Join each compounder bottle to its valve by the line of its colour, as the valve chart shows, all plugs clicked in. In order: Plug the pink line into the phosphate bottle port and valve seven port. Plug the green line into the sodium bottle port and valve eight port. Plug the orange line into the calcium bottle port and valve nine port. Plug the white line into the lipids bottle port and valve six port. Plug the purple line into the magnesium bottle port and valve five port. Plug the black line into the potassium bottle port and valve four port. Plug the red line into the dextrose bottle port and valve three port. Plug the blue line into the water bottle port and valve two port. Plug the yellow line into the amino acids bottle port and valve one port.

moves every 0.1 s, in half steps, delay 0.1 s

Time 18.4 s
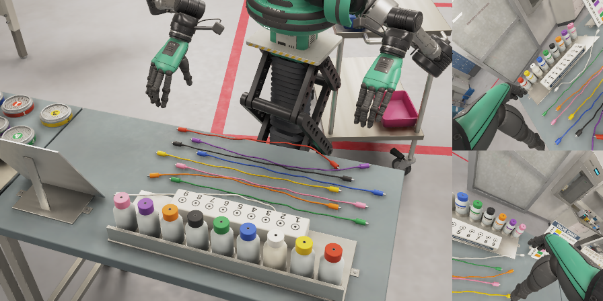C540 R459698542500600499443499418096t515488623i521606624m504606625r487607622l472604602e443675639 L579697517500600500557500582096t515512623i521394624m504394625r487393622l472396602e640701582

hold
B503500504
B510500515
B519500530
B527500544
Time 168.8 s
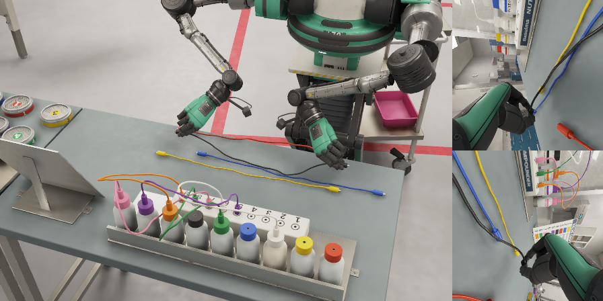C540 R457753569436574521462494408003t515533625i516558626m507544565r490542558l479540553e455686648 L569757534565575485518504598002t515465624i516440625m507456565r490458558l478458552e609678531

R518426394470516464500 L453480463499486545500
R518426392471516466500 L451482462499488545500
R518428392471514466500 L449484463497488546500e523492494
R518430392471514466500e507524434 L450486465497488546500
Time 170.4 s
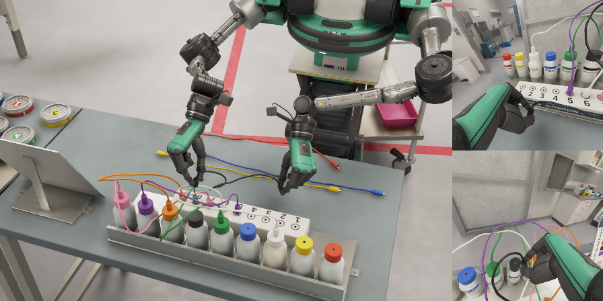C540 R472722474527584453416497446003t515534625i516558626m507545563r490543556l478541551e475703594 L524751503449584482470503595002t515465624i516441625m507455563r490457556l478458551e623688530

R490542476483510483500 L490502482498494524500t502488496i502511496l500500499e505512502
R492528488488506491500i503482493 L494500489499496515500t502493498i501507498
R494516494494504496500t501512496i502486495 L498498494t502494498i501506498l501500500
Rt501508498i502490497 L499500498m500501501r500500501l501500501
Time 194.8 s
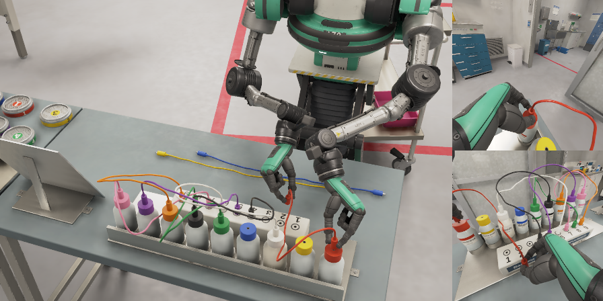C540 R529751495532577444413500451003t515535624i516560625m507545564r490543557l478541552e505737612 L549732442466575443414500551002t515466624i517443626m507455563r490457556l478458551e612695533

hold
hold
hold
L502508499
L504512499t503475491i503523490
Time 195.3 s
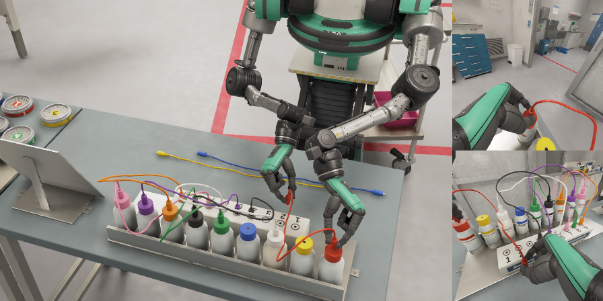C540 R529751496532577444413500451003t515535624i516560625m507545564r490543557l478541552e505737612 L549732442466575443414500551002t515466624i517443626m507455563r490457556l478458551e612695533

L504516499t504470487i505529486
L501520497t503469487
L499522498
L499526498i506530485
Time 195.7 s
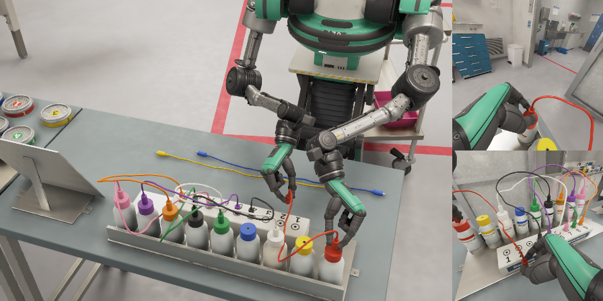C540 R529751496532577444413500451003t515535624i516560625m507545564r490543557l478541552e505737612 L550733442466574442414500551001t519465624i516442626m507455563r490457556l478458551e612695534

L497526499
hold
L497516499e497496499
L499510498
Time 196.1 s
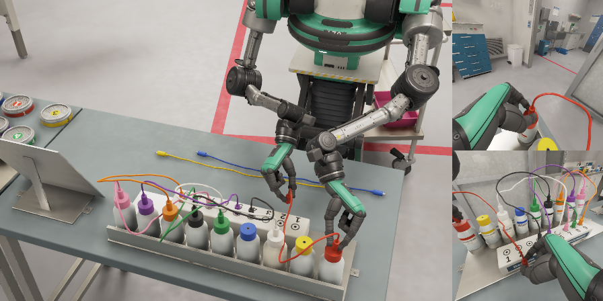C540 R529751496532577444413500451003t515535624i516560625m507545564r490543557l478541552e505737612 L550734442466574442414500551001t520464624i516442626m507455563r490457556l478458551e612695534

L499504498
L499500498
L499500498
L499500498
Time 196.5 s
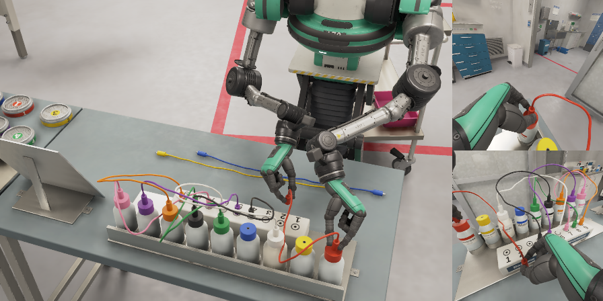C540 R529751495532577444413500451003t515535624i516560625m507545564r490543557l478541552e505737612 L550733442466575443414500551001t519465624i516442626m507455563r490457556l478458551e612695533

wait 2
L497504503
L496508506
L496512506
L495516504
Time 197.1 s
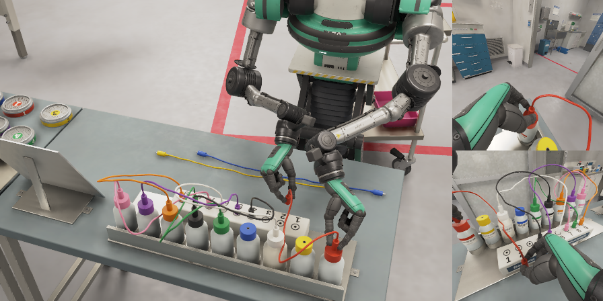C540 R529751495532577444413500451003t515535624i516560625m507545564r490543557l478541552e505737612 L550733442466575442414500551001t519464624i516442626m507455563r490457556l478458551e612695533

L492522503
L492526503
hold
hold
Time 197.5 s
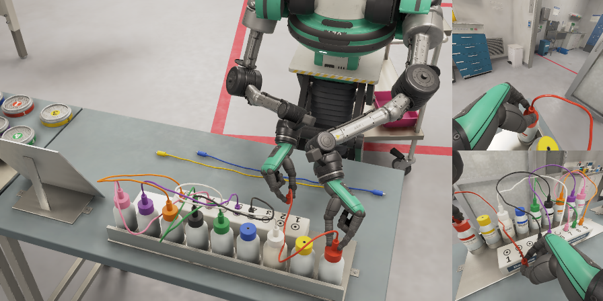C540 R529751496532577444413500451003t515535624i516560625m507545564r490543557l478541552e505737612 L550734443466574442414500551001t519464624i516442626m507455563r490457556l478458551e612695534

L496512501
L496504501t501471487
L498498501
L498494501
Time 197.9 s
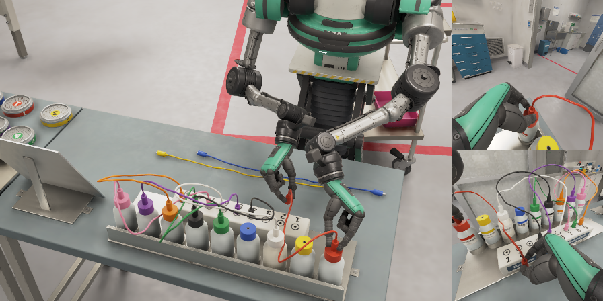C540 R529751495532577444413500451003t515535624i516560625m507545564r490543557l478541552e505737612 L550734442467575443414500551001t519464624i516442626m507455563r490457556l478458551e612695534

L498494501
hold
hold
Lt502477491i505524490
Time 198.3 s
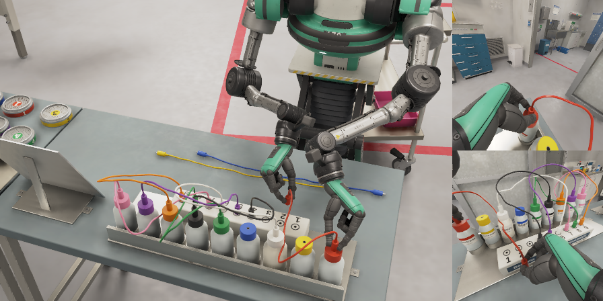C540 R529751495532577444413500451003t515535624i516560625m507545564r490543557l478541552e505737612 L550734442467575443414500551001t518464624i516442626m507455563r490457556l478458551e612695533

Lt500492498i501509498
L499496504t500501500i500499500
Rt502505499l500500501 L500496506t500501500
L508490516t500502500i500499499
R500498500500502500500 L515486524500502500500t500502499i500499499
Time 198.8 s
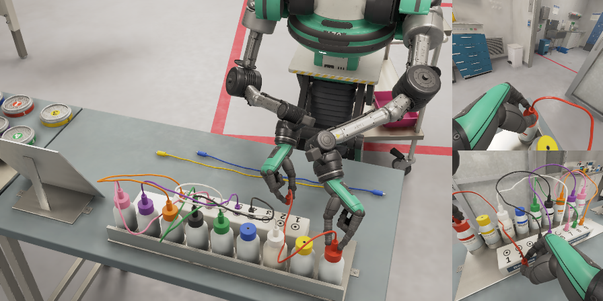C540 R529751495532577444413500451003t515535624i516560625m507545564r490543557l478541552e505737612 L549733443466575443414500551004t518466625i515439627m507455563r490457556l478458551e614695533

R497496499500512500500e499496490 L519494529499508503500t500505500i500495499m500500502r500501501l500501501
R492492496498524501500t500506498e497490478 L518508534496516506500t499507500i500492500r500503503l500500503
R483488495498540501500e493482462 L525526553491526510500t498506500i499494500m500501507r500502506l501502505e603528504
R474482492498552501500e497474448 L531536572488534513500m500501504l500501503e628530515
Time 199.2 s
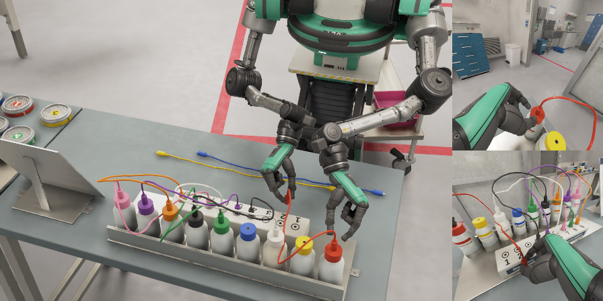C540 R528750495525576440408500461003t516535624i516560625m507545564r490543557l478541552e504736608 L553733450460573444418499558013t517472625i515433626m507455565r490459558l478459553e629700533

R468480488496558501500i501493498e516476443 L538548586488538515500t498501500i499500500m500502505r500500503l501502505e635530529
R469484483496558501500t500508498i501492498l501500499e540480446 L538552591488540515500i500501500m500501504r500500502e628526540
R472496476498558501500t500510497i501490497m500500499r500500499e560478441 L536558591488540515500r500500502e616518547
R476504468497560499500t500508498i501492498l500501499e566468433 L533560584488540515500r500500502
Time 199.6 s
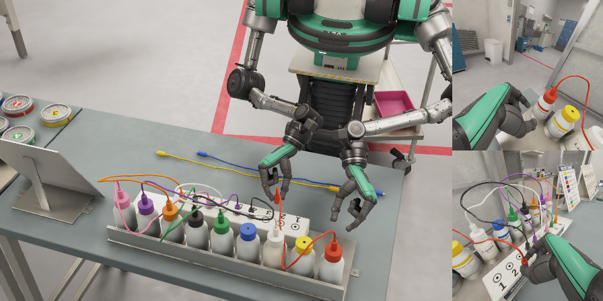C540 R520747492499575434400499501003t515535624i516560625m507545564r490543557l478541552e511731596 L559742468439563452436498577014t515474624i515432626m507458571r490460563l479461558e655705540

R486510465497558499500t501509498i502490497e559452426 L528560569490538514500m499500502r500500502l500500501
R491512469498552501500t501511497i502489496m500500499e548440426 L523556553490536514500m499499502r500500502e565512547
R494508477498542501500t501513496i502487495e538440438 L516546535491530512500e545520544
R495506485498532501500t501511496i501489496e528448454 L510536522494522508500m500499501e528524537
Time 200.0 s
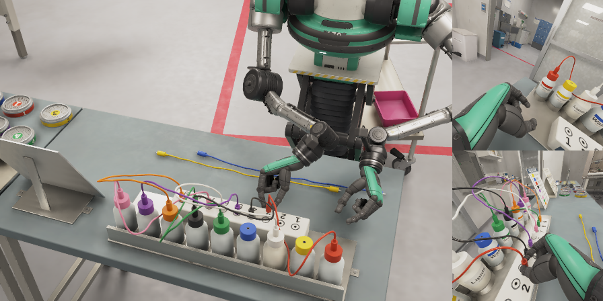C540 R517749485473574438408499539002t515535624i516559625m507545563r490543556l478542551e521720582 L564754482422553466458498591014t515474624i515432626m506457573r490460565l479461560e669707549

R495504493500518500500t502513496i502488496e517464471 L506522511498514505500e513520525
R497502497500510500500t502511496i502490496e507480485 L502514506499506503500e505514515
Rt501507498i501494498e502492493 L500506500498502501500e500506506
Rt501506498i501495498m500500501 L500502500e501504502
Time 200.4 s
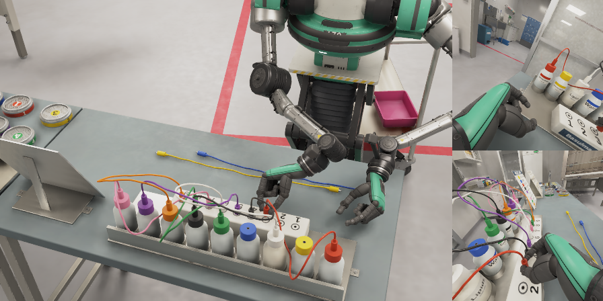C540 R516749484465573441413499550002t515535624i516559625m507545563r490543556l478542551e524715577 L565758484418550471466499594015t515474624i515432626m506457574r490460566l479461560e670711553

Rl501499501
Rr500500501
Rm500500501
R498502501498500494500
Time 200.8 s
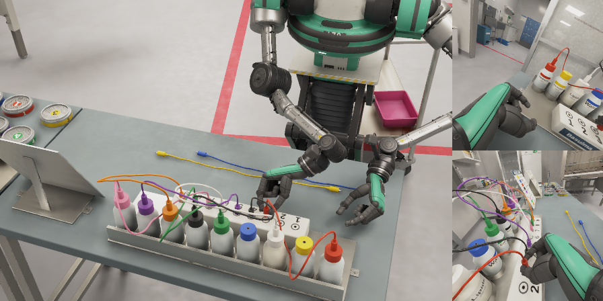C540 R516749484465573441413499550003t515535624i516560625m507545564r490543557l478541552e524715577 L565758484418549471467499594015t515474624i515432626m506457574r490460566l479461560e671711553

R497504499497500491500e486502503
R497506499e485498501
R500504500e490494497
R500506500e494494500
